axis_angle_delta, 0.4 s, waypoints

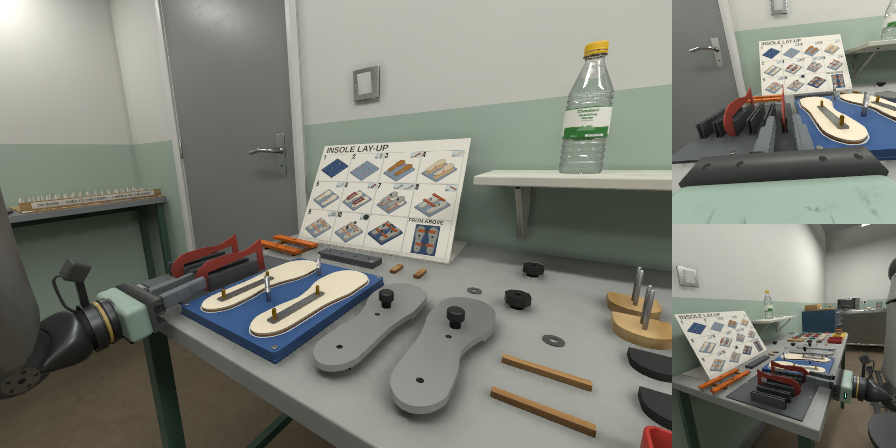R 421 496 16, 100 0 8, 0 -100 0, 24. Base. Camera 171 -1 222, 78 58 -22, 59 -81 -3

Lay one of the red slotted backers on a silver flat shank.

position: 0.7 0.0 0.0; rotation: 0.47 0.59 0.66 0.2
base: 0.0 0.0 0.0
